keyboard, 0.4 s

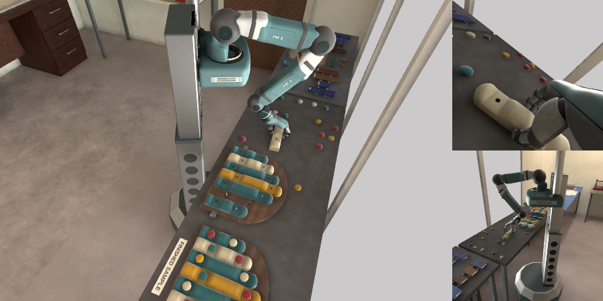R 276 976 1000, 8 98 15, 96 -3 -26, 40, tips 15 19 124, 21 74 125, 4 75 125. Base. Camera 997, 2 74 67, 100 -2 0

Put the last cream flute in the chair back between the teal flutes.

> r26 s1 x15
